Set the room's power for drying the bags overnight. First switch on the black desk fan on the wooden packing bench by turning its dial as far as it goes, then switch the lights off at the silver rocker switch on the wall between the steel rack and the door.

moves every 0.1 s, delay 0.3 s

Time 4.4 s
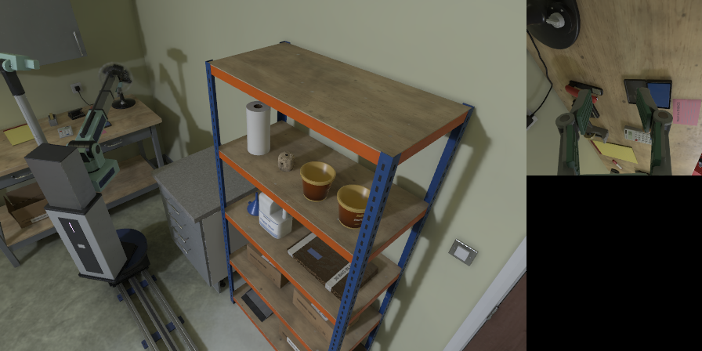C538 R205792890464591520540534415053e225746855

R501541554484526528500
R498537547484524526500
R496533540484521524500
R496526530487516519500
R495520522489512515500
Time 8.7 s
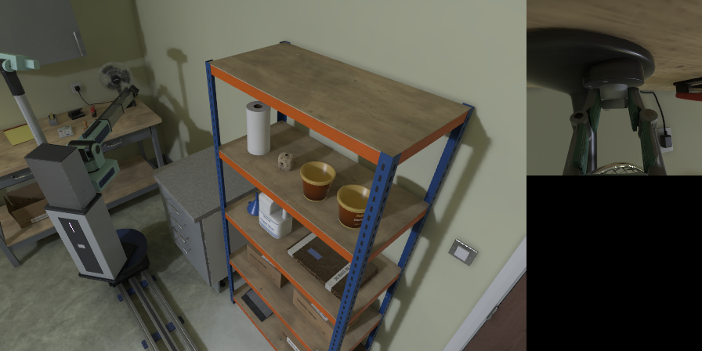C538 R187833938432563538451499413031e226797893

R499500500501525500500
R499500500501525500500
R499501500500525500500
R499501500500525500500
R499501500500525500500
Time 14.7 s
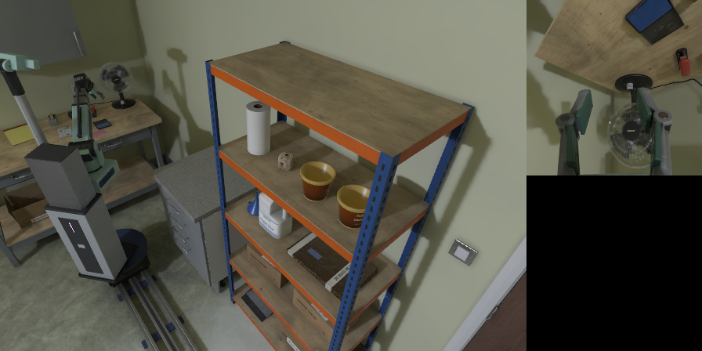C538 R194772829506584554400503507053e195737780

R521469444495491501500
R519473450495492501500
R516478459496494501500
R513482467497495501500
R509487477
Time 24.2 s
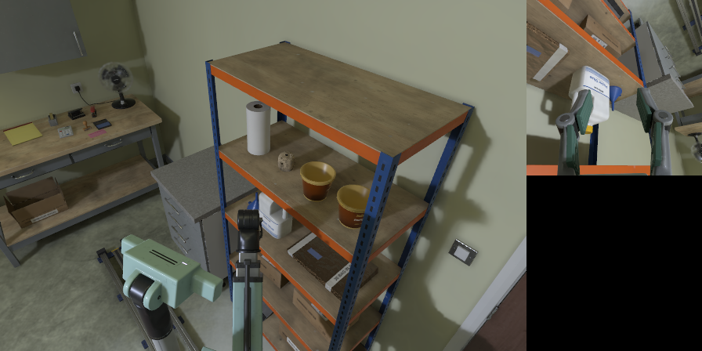C538 R491753468499589545400500499053e489720427

B463440496
B465442497
B466445497
B467447497
B469450497
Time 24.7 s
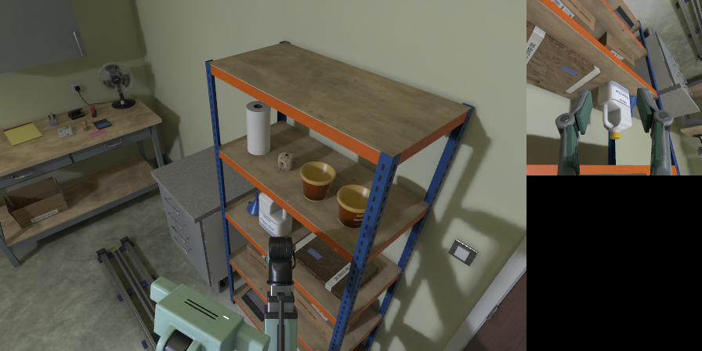C538 R516753439500589545400500501053e514720398

B471452498
B473455498
R500500500 B475459498
B478463497
B480466498
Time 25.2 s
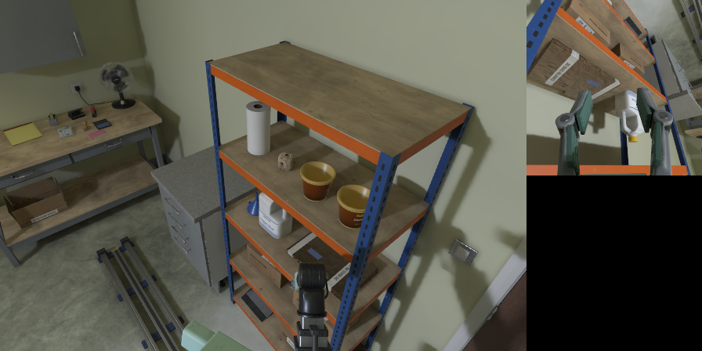C538 R537753415500589545400500501053e535720373

B482470498
B484473499
B487478499
B489482499
B492486499
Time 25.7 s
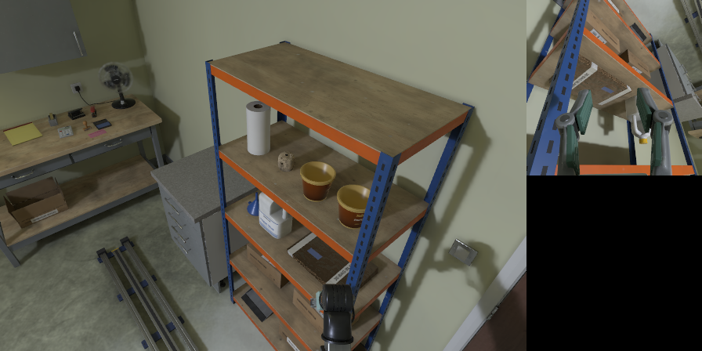C538 R551753398501589545400500502053e549720356

B494490499
B497495500
hold
hold
hold
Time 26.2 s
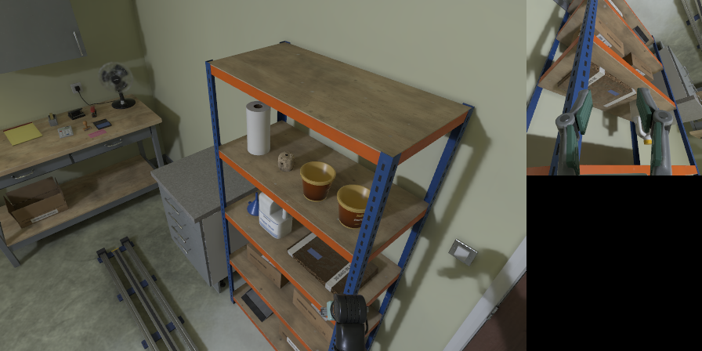C538 R558753391501589545400500503053e556720348

hold
hold
hold
R510500496501503500460
R523499492502506499460
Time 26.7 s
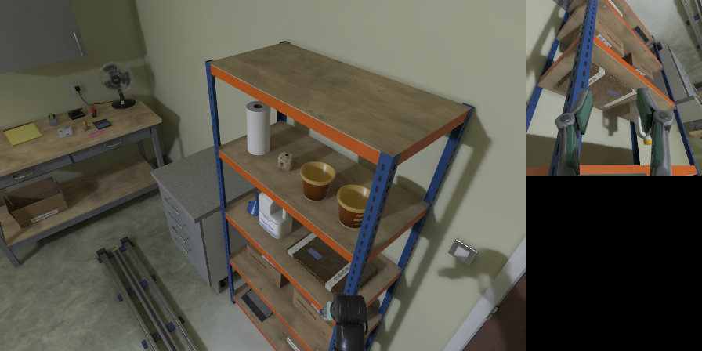C538 R557753391501589545400500503053e556720348

R541498488503510499460
R554496487503513498460
R565493489504516498500
R571490493504518497500
R573488499505518497500
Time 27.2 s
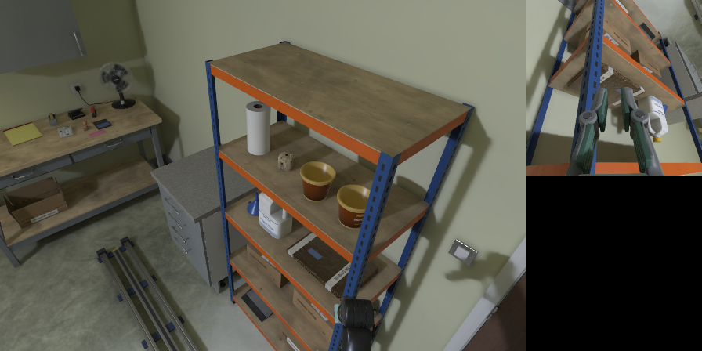C538 R565753389504588547400500509007e560720345

R574486506505518497500
R573484513505517497500
R572482519504517497500
R571481524504516497500
R569482529504515498500
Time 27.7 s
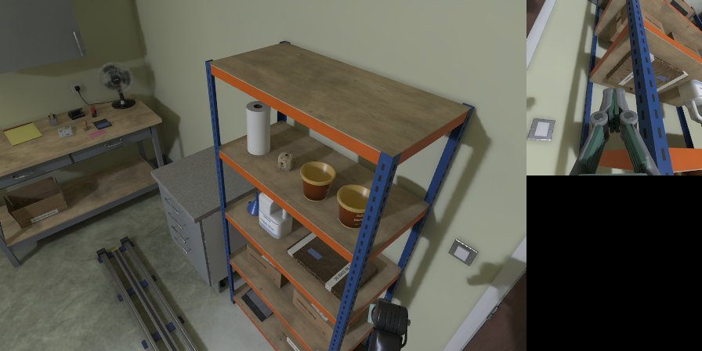C538 R593749387518585550405501532000e575719342

R567482533504514498500
R565483537504513498500
R563484540503512498500
R562485543503512498500
R561486545503511498500
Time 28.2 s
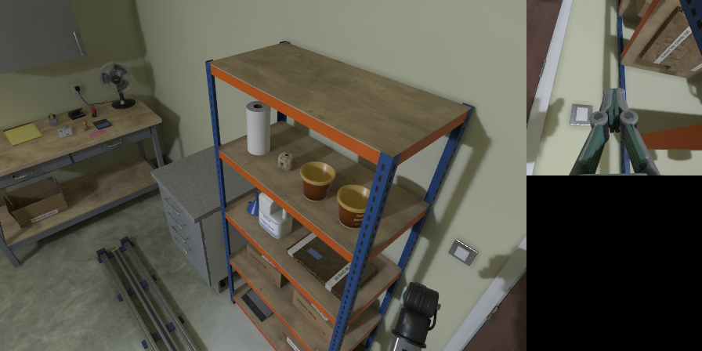C538 R621742397530582549414501551000e593713352

R560488547503510498500
R559490549503509498500
R558492550502508498500
R556494550502508498500
R554497549502507499500
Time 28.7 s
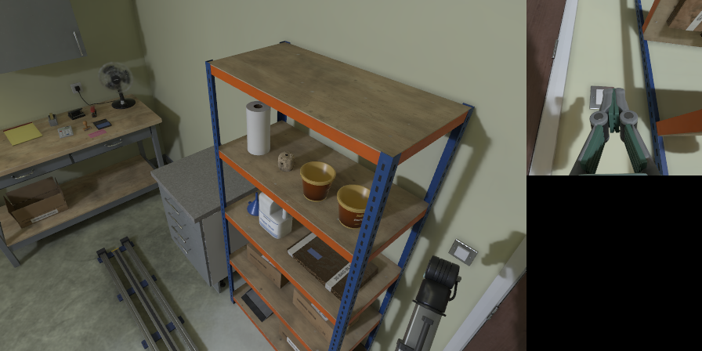C538 R645736414539579547423501564000e611707369

R549499546502506499500
R542501541502505499500
R533501533
R525502524501502499500
R516501514
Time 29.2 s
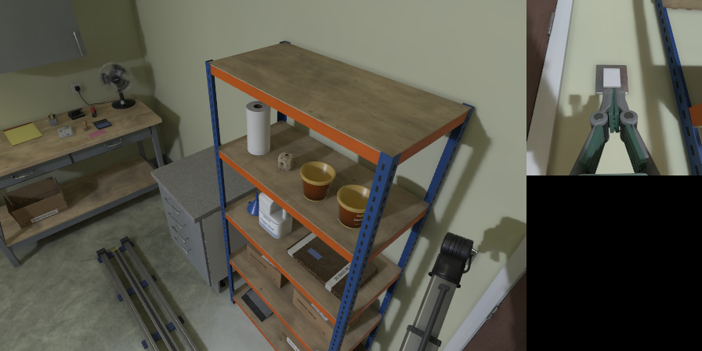C538 R667734433545578544430500571000e628704388

R508501507
hold
hold
hold
hold
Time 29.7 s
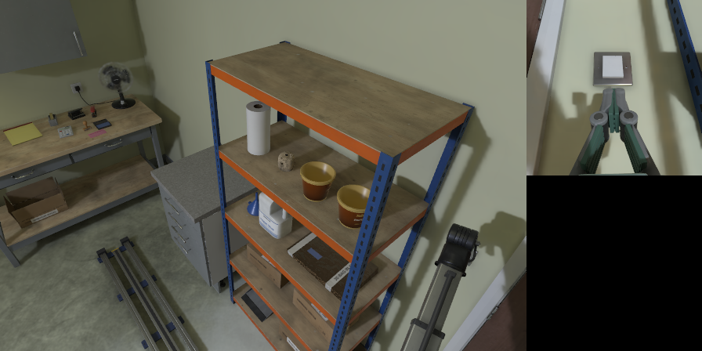C538 R675735441547577544431500573000e636704398

R500501501
R502509502
R505518505
R510531509
R514539513
